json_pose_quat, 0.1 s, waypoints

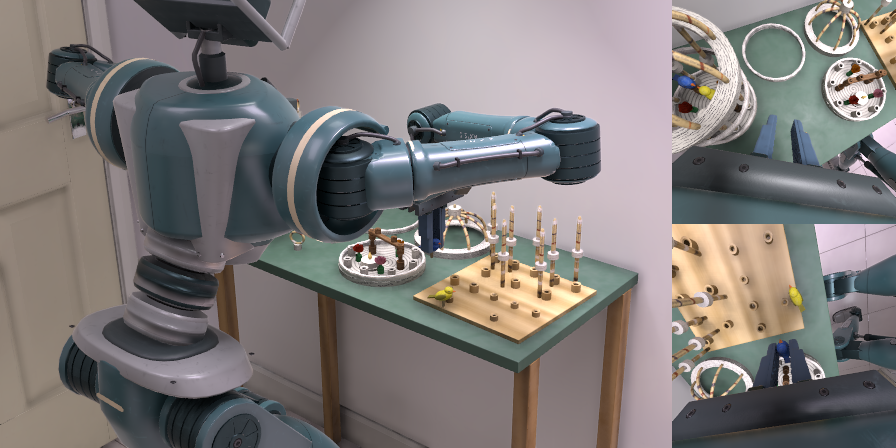R 364 -130 97, 0 -1 -100, -100 8 -1, 16. L 384 210 109, 43 -34 -84, -62 -79 0, 21. Base. Camera -906 -1119 864, 66 63 -41, 68 -73 -4
{"right": {"position": [0.364, -0.130, 0.097], "rotation": [0.002, 0.679, -0.734, 0.005], "gripper": 0.016}, "left": {"position": [0.384, 0.210, 0.109], "rotation": [0.092, 0.906, -0.314, 0.269], "gripper": 0.021}, "base": [0.000, 0.000, 0.000]}

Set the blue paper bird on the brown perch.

{"right": {"position": [0.381, -0.059, 0.103], "rotation": [-0.001, 0.684, -0.730, 0.003], "gripper": 0.014}, "left": {"position": [0.384, 0.210, 0.110], "rotation": [0.094, 0.906, -0.317, 0.265]}, "base": [-0.001, 0.000, 0.000]}
